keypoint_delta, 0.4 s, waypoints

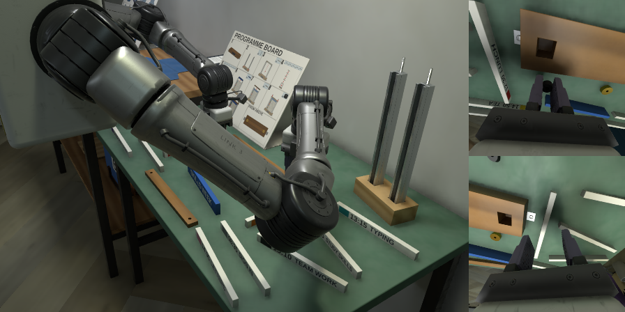R 165 512 827, 0 100 -1, 84 0 -54, 50. L -47 542 1052, 1 100 0, 53 0 -85, 17. Camera 1337, 0 50 87, 100 -1 0

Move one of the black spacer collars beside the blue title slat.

R534515606495501491507501513 L464550475490500514508500485
